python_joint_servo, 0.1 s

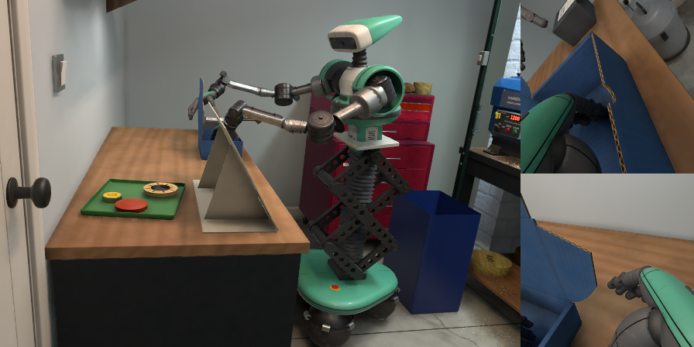R joints 66 42 -44 68 90 -57 17, 667 -197 965, -6 65 -76, 100 10 0, 96, tips 15 -12 123, 21 106 124, 4 106 126, -13 107 122, -28 104 102. L joints 66 20 -57 68 78 -65 -52, 601 12 854, 16 -1 -99, -13 99 -3, 96, tips 15 13 122, 21 -107 124, 4 -106 125, -12 -107 122, -28 -104 102. Torso joints 237. Base. Camera 854 1798 1303, -22 -93 -28, -98 20 8
right.servo_j([1.153, 0.728, -0.774, 1.195, 1.565, -1.000, 0.292])
right.gripper.move(0.096)
right.move_thumb(0.015, -0.012, 0.123)
right.move_index(0.021, 0.106, 0.124)
right.move_middle(0.004, 0.106, 0.126)
right.move_ring(-0.013, 0.107, 0.122)
right.move_little(-0.028, 0.104, 0.102)
left.servo_j([1.161, 0.350, -0.990, 1.195, 1.362, -1.128, -0.906])
left.gripper.move(0.096)
left.move_thumb(0.015, 0.013, 0.122)
left.move_index(0.021, -0.107, 0.124)
left.move_middle(0.004, -0.106, 0.125)
left.move_ring(-0.012, -0.107, 0.122)
left.move_little(-0.028, -0.104, 0.102)
torso.move(0.237)
base.move(0.000, 0.000, 0.000)

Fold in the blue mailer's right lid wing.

right.servo_j([1.160, 0.720, -0.776, 1.180, 1.557, -0.994, 0.294])
right.move_middle(0.004, 0.107, 0.126)
left.servo_j([1.162, 0.336, -1.002, 1.164, 1.357, -1.134, -0.915])
left.move_thumb(0.018, 0.009, 0.124)
left.move_index(0.021, -0.107, 0.123)
left.move_middle(0.005, -0.108, 0.126)
left.move_little(-0.028, -0.104, 0.103)
